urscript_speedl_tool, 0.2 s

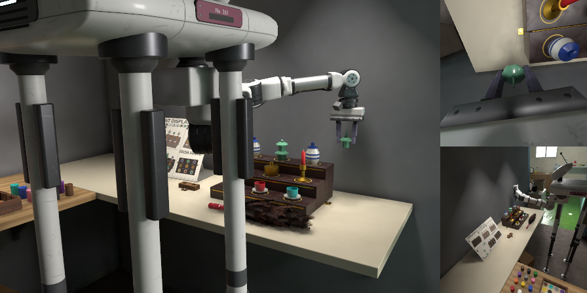R 459 250 1330, 0 100 1, -88 0 48, 41. Base. Camera 485, 0 20 98, 100 2 0

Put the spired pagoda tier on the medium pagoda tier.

speedl(in_tool([-0.005, 0.218, -0.099, -0.01, -0.01, 0.11]), a=5)
rq_move(183)
set_base([0.000, 0.000, 0.00])
